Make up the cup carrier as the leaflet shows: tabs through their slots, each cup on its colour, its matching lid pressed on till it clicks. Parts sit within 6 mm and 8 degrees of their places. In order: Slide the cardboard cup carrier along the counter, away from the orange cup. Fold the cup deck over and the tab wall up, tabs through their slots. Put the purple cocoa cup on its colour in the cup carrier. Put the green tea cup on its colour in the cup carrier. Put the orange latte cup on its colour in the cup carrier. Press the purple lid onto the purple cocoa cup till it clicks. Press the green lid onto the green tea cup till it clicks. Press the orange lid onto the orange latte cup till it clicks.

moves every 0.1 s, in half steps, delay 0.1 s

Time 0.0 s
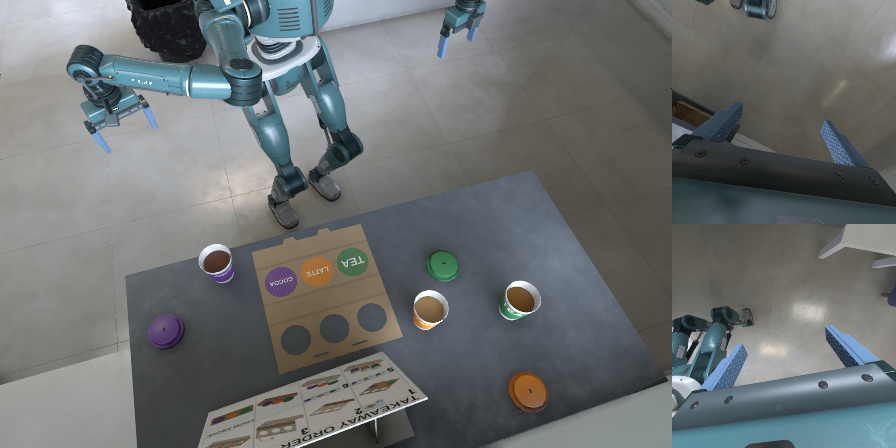C560 R372706428499600499422499438110e446667432 L582718523500600500578501562110e584679596

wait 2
R498498500500500502500
R494494501500500504500
R492490503501500506500e498510498
R487488505501502508500e494518495
R483484504503502512500e494522495
R479478506503500514500e496522496
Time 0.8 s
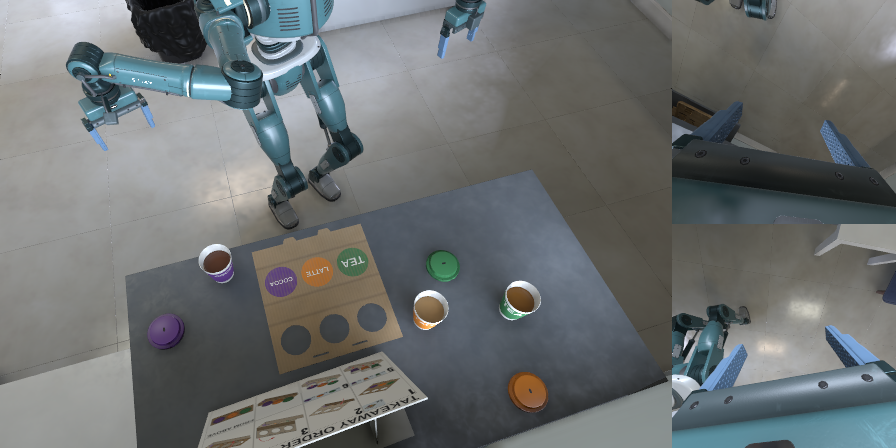C560 R370704428495600500422496438110e446668432 L582718523500600500578501562110e584678596

R479472506502500516500e496524496
R477468508502500520500e494528495
R477464508504500522500e498528498
R479460506506500525500e496532498 Le502504500
R481454506505500529500e492540497
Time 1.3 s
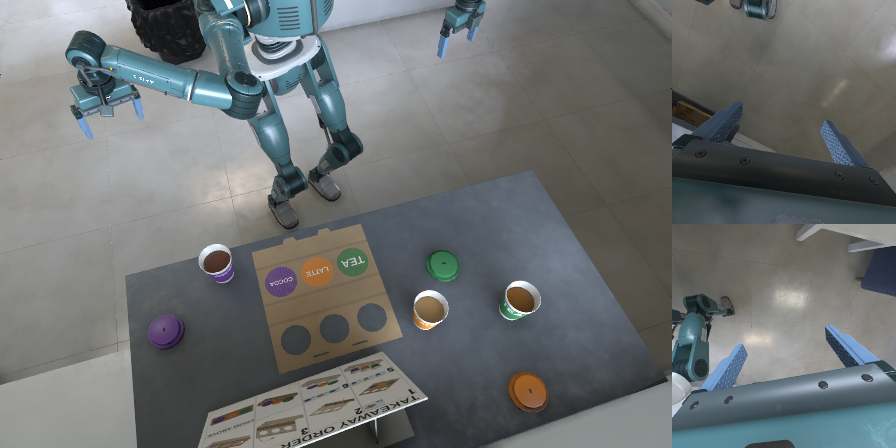C560 R364697430479598503423485438110e445675431 L582718523500600500578500562110e584679596

R483446504505498531500e492542497
R485446505507498533500e492544499
R494440501509498535500e486550499
R500436498510496537500e486552501
R509434495510494541500e482556502
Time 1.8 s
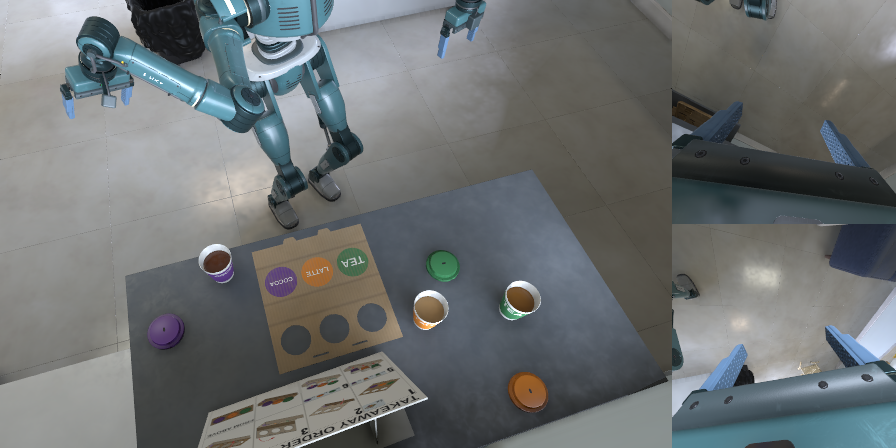C560 R361683431452588508430468436110e442686430 L582718523500600500578501562110e584678596

R517432492512492541500e485556507
R527434487514492546500e481560508
R540436480514490546500e477560510
R553444477515488548500e475562514
R565448472519486550500e472562517
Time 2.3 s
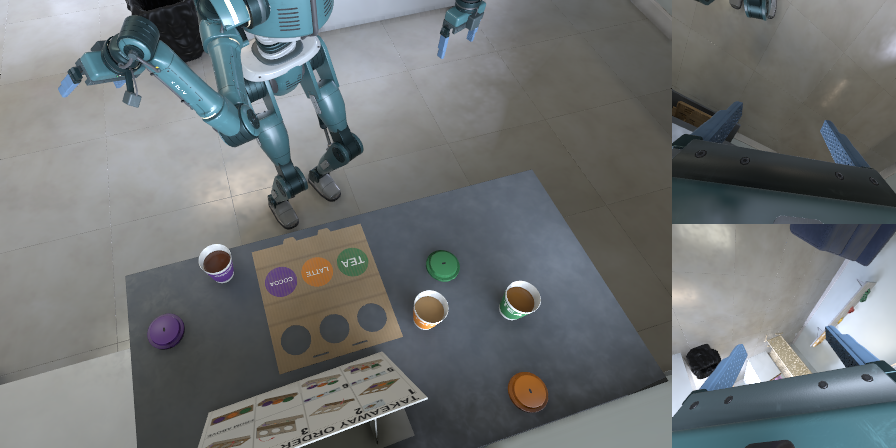C560 R367665428422561512451452427110e438701432 L582718523500600500578500562110e584679596

R575460469521486550500e470564519
R586472466523484553500e466562523
R596484463525482553500e463562527
R604500464527480553500e461558528
R612512465533478553500e459552528
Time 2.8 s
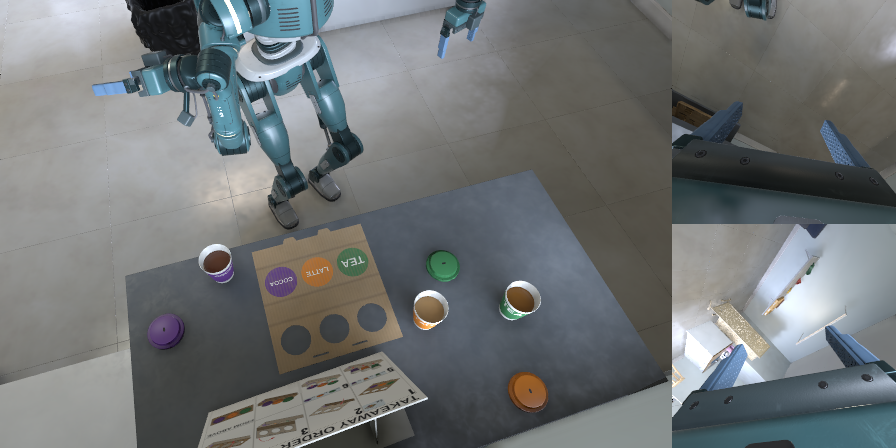C560 R388655420402517506486453413110e429717437 L582718523500600500578501562110e584678596

R614516465541478552500e463540525
R614514467549480551500e468522515
R615512471557484552500e473510505
R617514475563490554500e478500500
R616518481561496558500e482496498
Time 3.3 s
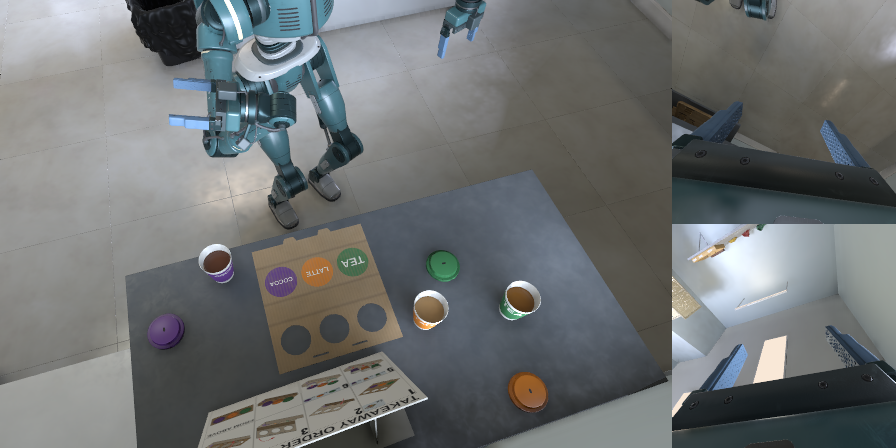C560 R418658411405471485518492402110e421726442 L582718523500600500578500562110e584679596

R613518497550504559500e486492495
R616506528528514559500e497486490
R618484570495520556500e512476483
R618468612463522549500e524468478
R611470638444522539500e533462475
